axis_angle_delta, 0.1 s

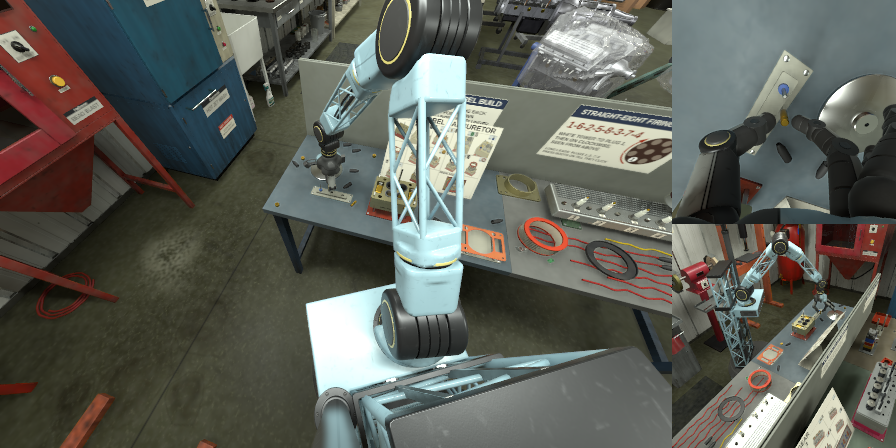R 708 63 868, 5 0 -100, 100 0 5, 21, tips 0 -23 176, 30 124 157, 0 20 178, -30 125 157. Base. Camera 9 188 1613, 54 -12 -83, -22 -98 0

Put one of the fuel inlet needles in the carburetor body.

position: 0.0 0.0 0.0; rotation: -0.42 -0.70 -0.58 0.2; gripper: 1.7; thumb: 0.0 0.4 0.0; index: 0.0 0.0 0.0; middle: 0.0 -0.3 0.0; ring: 0.0 0.0 0.1
base: 0.0 0.0 0.0
